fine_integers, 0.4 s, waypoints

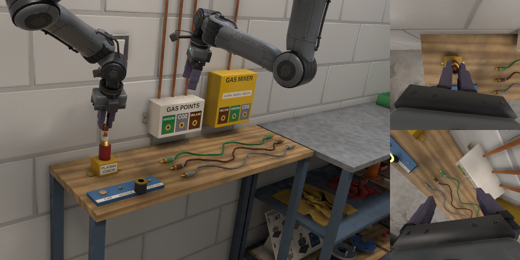R 426 -211 298, 18 6 -98, 87 -47 13, 94. L 461 85 170, 33 -7 -94, -19 -98 0, 17. Base. Camera -637 682 636, 70 -62 -35, -63 -77 11
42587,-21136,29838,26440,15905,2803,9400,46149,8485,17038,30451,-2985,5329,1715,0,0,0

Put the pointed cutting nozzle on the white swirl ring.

42577,-21178,29815,26440,15902,2801,9400,46020,8342,16841,30508,-2952,5362,906,17,-15,0
